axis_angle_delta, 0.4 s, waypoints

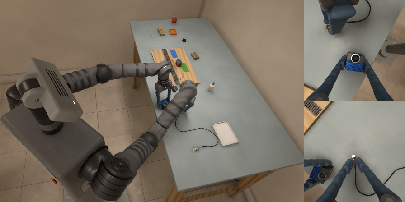R 679 -189 41, 26 5 -96, 22 -98 1, 14. L 641 -72 25, -8 -24 -97, -94 33 0, 48. Camera -88 -428 1060, 53 32 -79, 61 -78 9

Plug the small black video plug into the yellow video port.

right position: -3.4 1.2 -0.7; rotation: 0.01 0.02 1.00 28.5; gripper: 0.0
left rotation: -0.93 0.25 -0.29 0.1; gripper: 3.8
